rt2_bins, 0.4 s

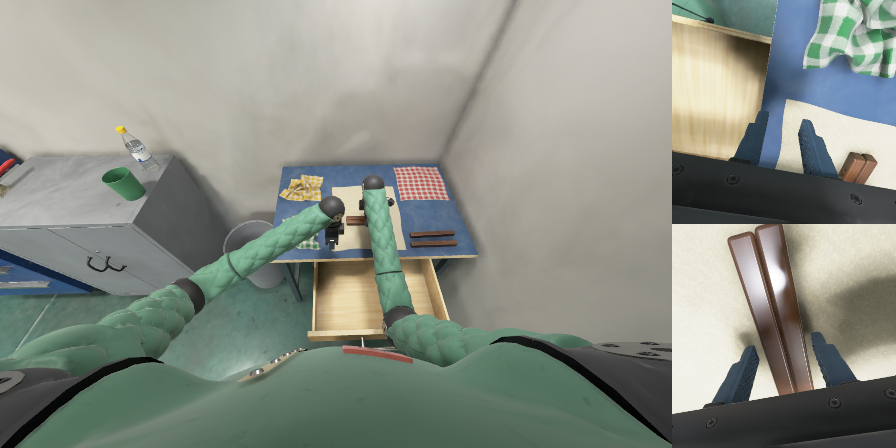R 752 -178 827, 0 0 -100, -100 3 0, 58. L 599 -11 883, 0 0 -100, 100 -4 0, 34. Base. Camera 136 -3 1655, 58 -3 -81, -5 -100 0

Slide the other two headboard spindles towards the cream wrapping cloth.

0 126 121 152 128 128 128 102 128 128 128 128 128 128 176 128 128 128
